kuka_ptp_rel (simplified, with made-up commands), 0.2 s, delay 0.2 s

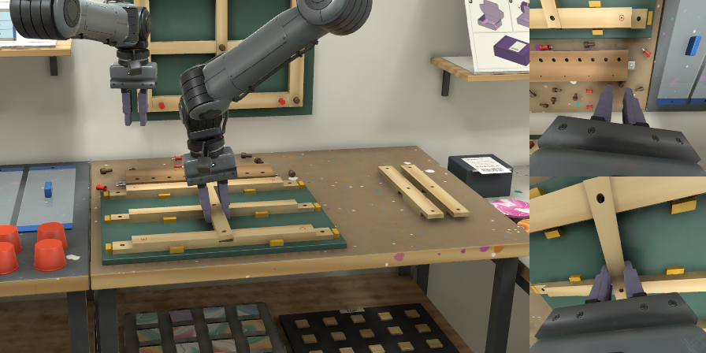R joints -31 -1 -40 81 46 -53 5, 90 -82 30, -1 -14 -99, 10 99 -14, 25. L joints 4 -4 -32 78 6 -83 9, 394 24 142, 0 0 -100, 29 96 0, 22. Torso joints 786. Base. Camera -1294 260 608, 90 -28 -33, -30 -95 2

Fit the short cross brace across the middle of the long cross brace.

R: PTP_REL {A1 -1.50, A2 0.16, A3 3.29, A4 1.20, A5 -6.19, A6 0.92, A7 1.84}
R: GRIP(0.0)
